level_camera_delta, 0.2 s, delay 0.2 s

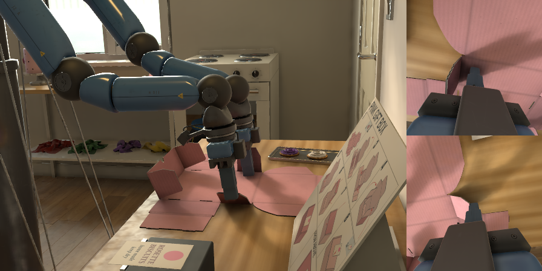R 43 385 992, 13 99 -5, -23 -2 -97, 0. L 103 419 1236, 13 99 -2, -23 1 -97, 0. Base. Camera 435, -1 25 97, 100 4 0

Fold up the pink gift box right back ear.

R514492551501500500500 L500513499499500500500 B500500501
